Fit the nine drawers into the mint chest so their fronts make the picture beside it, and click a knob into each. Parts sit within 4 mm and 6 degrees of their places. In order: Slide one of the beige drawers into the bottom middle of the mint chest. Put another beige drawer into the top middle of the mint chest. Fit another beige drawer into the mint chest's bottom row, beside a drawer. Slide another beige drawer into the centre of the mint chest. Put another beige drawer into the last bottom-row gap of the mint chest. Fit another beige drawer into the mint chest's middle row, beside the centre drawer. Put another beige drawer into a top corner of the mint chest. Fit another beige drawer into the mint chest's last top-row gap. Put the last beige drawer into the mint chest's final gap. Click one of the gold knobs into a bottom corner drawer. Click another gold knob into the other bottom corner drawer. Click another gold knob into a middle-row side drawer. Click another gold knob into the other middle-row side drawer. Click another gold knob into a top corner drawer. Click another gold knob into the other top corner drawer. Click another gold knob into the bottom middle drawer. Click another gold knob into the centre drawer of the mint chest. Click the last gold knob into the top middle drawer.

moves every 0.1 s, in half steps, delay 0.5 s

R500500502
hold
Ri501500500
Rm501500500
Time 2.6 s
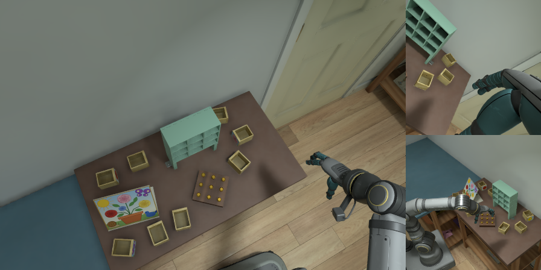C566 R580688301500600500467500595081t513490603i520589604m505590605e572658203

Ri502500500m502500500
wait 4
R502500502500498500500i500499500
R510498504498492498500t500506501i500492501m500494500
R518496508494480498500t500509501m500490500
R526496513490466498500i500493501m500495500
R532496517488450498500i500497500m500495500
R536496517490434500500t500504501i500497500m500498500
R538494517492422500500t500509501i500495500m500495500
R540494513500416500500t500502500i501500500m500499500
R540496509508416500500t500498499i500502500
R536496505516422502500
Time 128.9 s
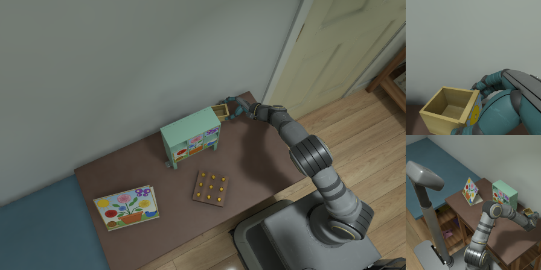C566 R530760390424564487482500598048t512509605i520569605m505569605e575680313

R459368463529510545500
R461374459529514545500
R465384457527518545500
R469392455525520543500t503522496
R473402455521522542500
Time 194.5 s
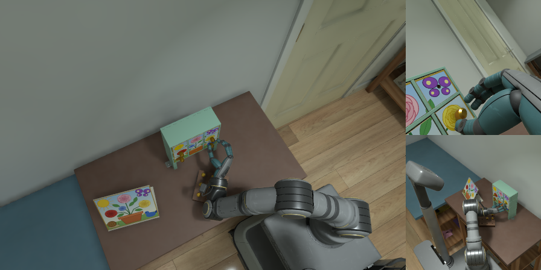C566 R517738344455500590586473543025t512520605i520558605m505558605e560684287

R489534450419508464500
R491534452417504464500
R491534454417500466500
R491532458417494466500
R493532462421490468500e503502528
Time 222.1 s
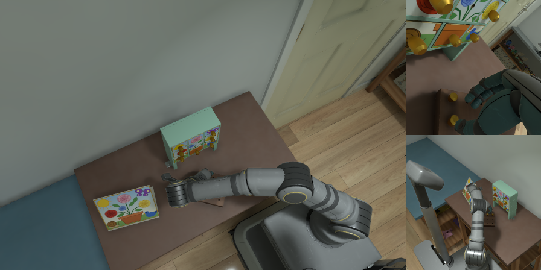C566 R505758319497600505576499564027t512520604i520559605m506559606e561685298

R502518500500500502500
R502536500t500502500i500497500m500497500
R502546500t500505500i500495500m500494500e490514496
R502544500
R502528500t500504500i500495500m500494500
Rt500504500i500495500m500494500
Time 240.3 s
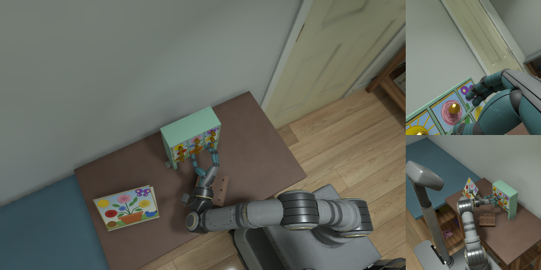C566 R503728332456508589586475545040t512513604i520565605m506565605e561682280

hold
hold
hold
hold
hold
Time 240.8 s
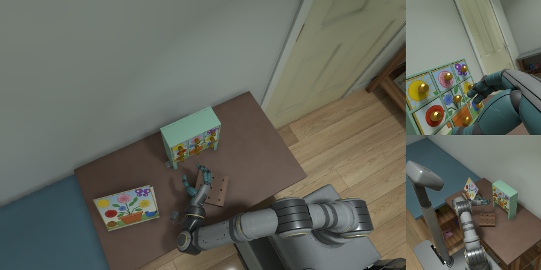C566 R497737319458526587584475548045t512510604i520568605m506568605e558687276

hold
hold
hold
hold
hold
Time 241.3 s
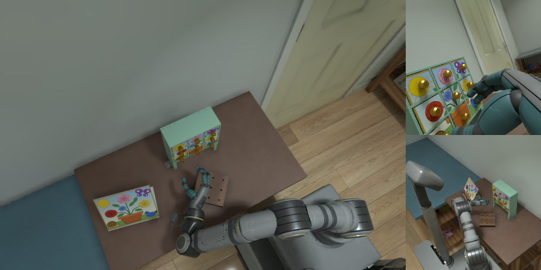C566 R497738318457526587584475549045t512510604i520568605m506568605e557688276

hold
hold
hold
hold
hold
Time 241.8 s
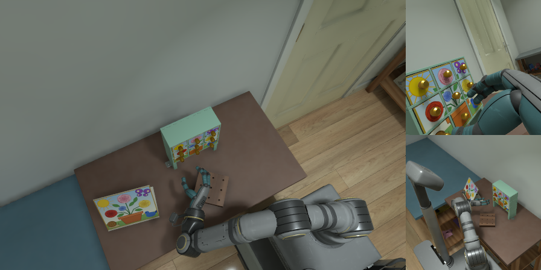C566 R497738318457526587584475549045t512510604i520568605m506568605e557688276

done
